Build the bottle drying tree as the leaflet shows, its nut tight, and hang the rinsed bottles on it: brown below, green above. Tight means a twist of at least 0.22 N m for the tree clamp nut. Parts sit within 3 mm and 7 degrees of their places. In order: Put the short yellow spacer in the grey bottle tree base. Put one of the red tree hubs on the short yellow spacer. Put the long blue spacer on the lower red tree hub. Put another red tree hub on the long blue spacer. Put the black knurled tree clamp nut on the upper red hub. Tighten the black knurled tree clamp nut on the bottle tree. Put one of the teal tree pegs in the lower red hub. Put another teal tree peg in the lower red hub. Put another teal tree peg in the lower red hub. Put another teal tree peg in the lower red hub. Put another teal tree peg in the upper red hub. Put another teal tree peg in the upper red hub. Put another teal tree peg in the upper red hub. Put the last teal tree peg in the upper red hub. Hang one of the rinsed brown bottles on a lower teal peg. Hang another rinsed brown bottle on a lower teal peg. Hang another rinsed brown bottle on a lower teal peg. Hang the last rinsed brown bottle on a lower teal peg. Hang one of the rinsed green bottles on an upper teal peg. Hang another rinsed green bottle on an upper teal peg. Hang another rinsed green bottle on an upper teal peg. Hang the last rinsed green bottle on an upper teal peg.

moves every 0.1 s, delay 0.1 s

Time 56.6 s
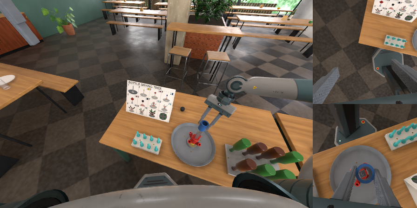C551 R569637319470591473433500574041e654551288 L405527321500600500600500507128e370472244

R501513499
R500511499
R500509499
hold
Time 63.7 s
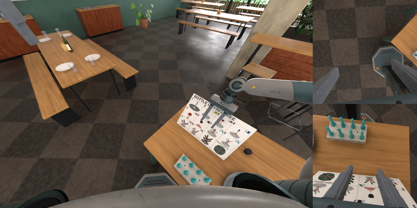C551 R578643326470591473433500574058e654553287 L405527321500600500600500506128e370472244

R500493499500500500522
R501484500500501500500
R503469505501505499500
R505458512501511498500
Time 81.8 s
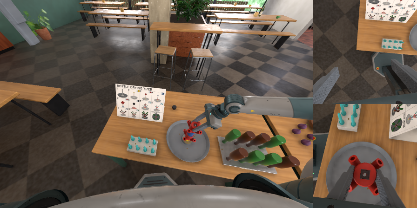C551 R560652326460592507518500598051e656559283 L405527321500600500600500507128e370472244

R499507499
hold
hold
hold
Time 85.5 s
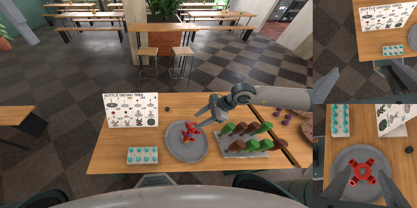C551 R560635326460592507518500598066e658553280 L405528321500600500600500507128e371472244

hold
hold
hold
hold
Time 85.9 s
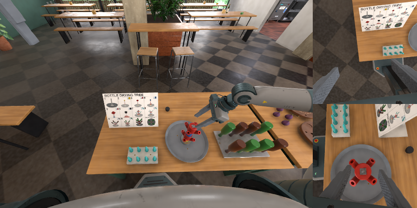C551 R560635326460591507518500598066e658554280 L405527321500600500600500506128e370472244

hold
B500498500
B502488500
B504473501
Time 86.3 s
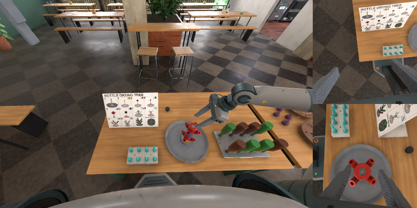C551 R560635326460592507518500598066e658554279 L405527321500600500600500507128e371471244

B506460501
B506456501
B505462501
B503476501
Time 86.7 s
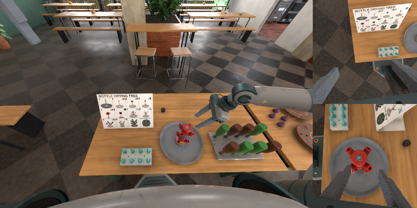C551 R561635326461592507518500598066e659554279 L406527321500600500600500506128e372471244

hold
hold
hold
hold
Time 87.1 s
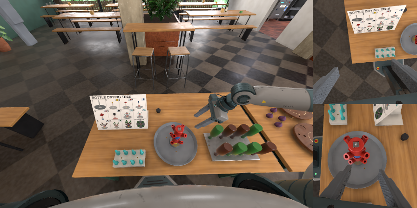C551 R558635325460591507518500598066e656553280 L403527321500600500600500507128e367472243

hold
hold
hold
hold
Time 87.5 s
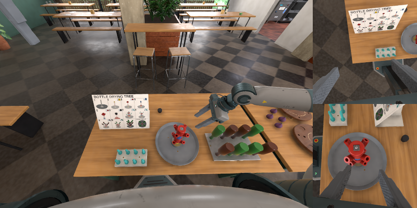C551 R560635326460592507518500598066e658554279 L405527321500600500600500506128e371471244

hold
hold
hold
hold
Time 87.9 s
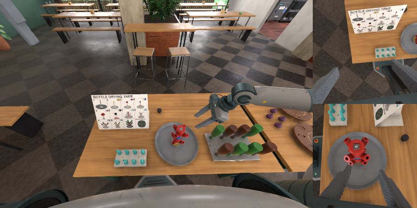C551 R560635326460592507518500598066e658554280 L405527321500600500600500507128e370472244

hold
R498502503500501499506
R492505509
R483510519499503497500
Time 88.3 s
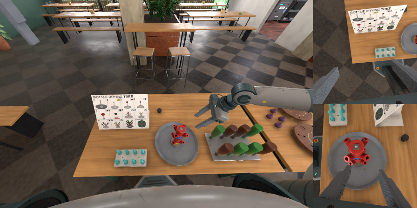C551 R559635326460592507518500598072e658554280 L405527321500600500600500506128e370472244

R476516530498504495500
R469521539498506493500
R465525546497506492500e452505569
R463527549498507491500
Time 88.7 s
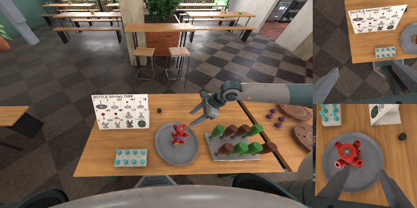C551 R553640334465593507522501598072e651555294 L405527321500600500600500506128e370472244

R462528550498507491500
R461528549498507491500
R461528549498507492500
R462529549498507492500e434514549
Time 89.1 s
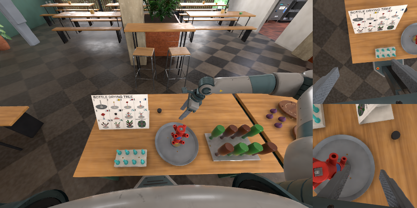C551 R542649350475597505529502596072e633558314 L405528321500600500600500506128e370472243

R462530549498507492500e433513544
R463531549498508492500
R463531548499508492500
R464533547499507491500
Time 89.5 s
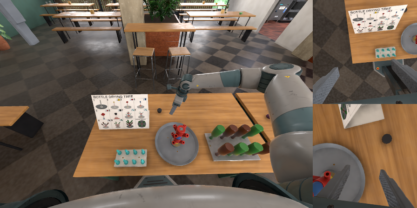C551 R530659366484599503537503593072e612562329 L405527321500600500600500507128e370471243

R465534546499507491500
R466536546498506492500
R468538543498506493500
R473538536499505494500
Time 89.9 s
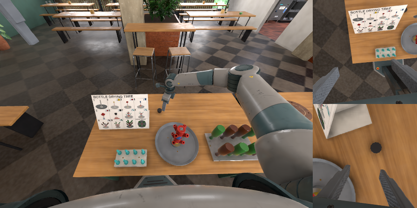C551 R518670381493600501544502590072e589569338 L405527321500600500600500506128e371471243

R479536528500504495500
R487529518501503497500
R494521510
R499512504
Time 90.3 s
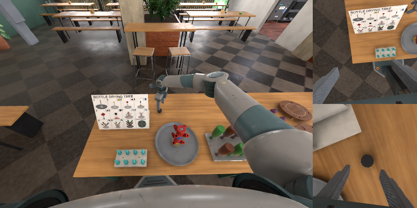C551 R510682392499600499548501587072e569579339 L405527320500600500600500507128e371471243

hold
hold
hold
hold
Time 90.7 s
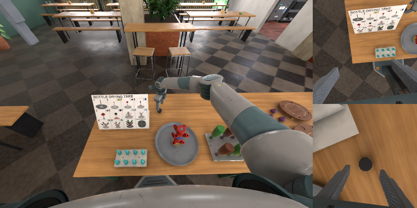C551 R510685393500600500549500587072e566581339 L405527320500600500600500506128e371471243

R501503500
R500509500
R500519501
R499528501500500499500
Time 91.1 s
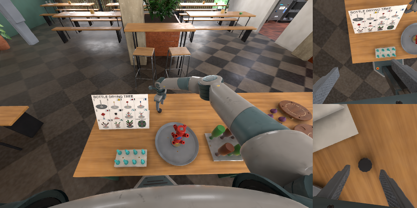C551 R509687393500600500549500587072e565582339 L405527321500600500600500507128e371471243

R499533501
R499533500
R500526500
R501518499
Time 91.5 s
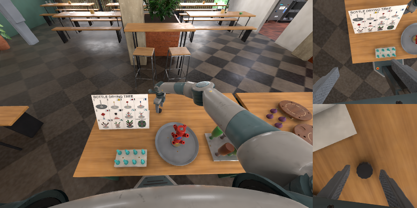C551 R509697394501600500549500587072e559589337 L405527321500600500600500506128e371471243

hold
R501503499
hold
hold
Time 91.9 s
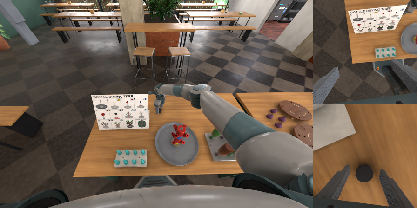C551 R509701394501600500549500587072e556592335 L405527320500600500600500506128e371471243

hold
R501499499500501500460
R501499499500501500460
R501499499500500500462
hold
